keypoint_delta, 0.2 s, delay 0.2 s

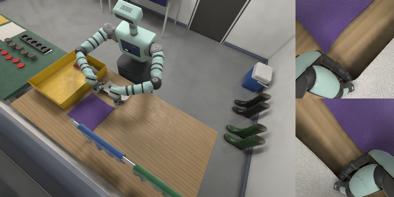R -292 995 677, 36 70 62, -36 71 -60, 0, tips 14 34 103, 17 47 104, 3 47 104. L -130 996 581, 37 70 61, 36 -71 60, 0, tips 12 -36 103, 17 -47 105, 2 -46 104. Base. Camera 1832, 8 85 52, 100 -10 0

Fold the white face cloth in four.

R489521482509479513511482516t503526486i499482492m501491496 L489522481509478514511481517t504474486i499520490m501507497 B500500500
